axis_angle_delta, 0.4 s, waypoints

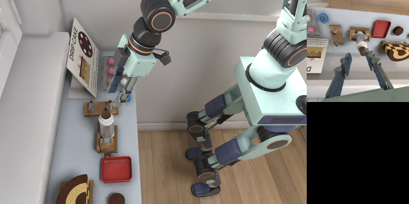R 574 131 239, 33 8 -94, -35 94 -4, 42. Camera 557 578 816, -13 -58 -80, -99 7 11

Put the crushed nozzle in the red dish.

position: 1.1 1.9 -0.6; rotation: 0.42 -0.21 -0.89 6.6
